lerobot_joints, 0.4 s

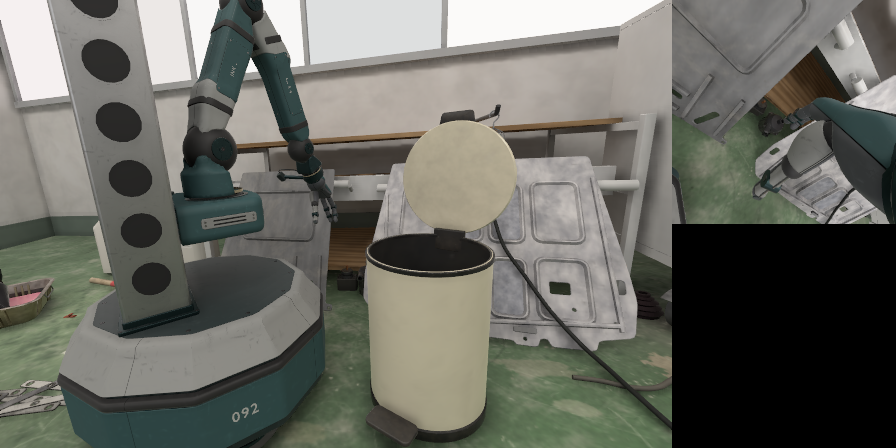R joints -16 15 147 -10 -22, 394 96 336, -5 -25 -97, 82 54 -18, 96, tips 15 -12 123, 21 106 124, 4 106 125. Torso joints 86. Camera -90 -776 555, 50 83 -23, 85 -53 -6
{"j1.pos": -15.8, "j2.pos": 15.4, "j3.pos": 146.6, "j4.pos": -10.0, "j5.pos": -22.1, "grip.pos": 100, "thumb_x.pos": 15.0, "thumb_y.pos": -12.0, "thumb_z.pos": 123.1, "index_x.pos": 21.2, "index_y.pos": 105.6, "index_z.pos": 124.2, "middle_x.pos": 4.0, "middle_y.pos": 106.3, "middle_z.pos": 125.3, "t1.pos": 86.0}

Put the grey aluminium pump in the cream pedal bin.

{"j1.pos": -15.8, "j2.pos": 14.7, "j3.pos": 146.7, "j4.pos": -9.3, "j5.pos": -22.0, "grip.pos": 100, "thumb_x.pos": 15.0, "thumb_y.pos": -12.0, "thumb_z.pos": 123.1, "index_x.pos": 21.2, "index_y.pos": 105.6, "index_z.pos": 124.3, "middle_x.pos": 4.0, "middle_y.pos": 106.3, "middle_z.pos": 125.3, "t1.pos": 42.4}
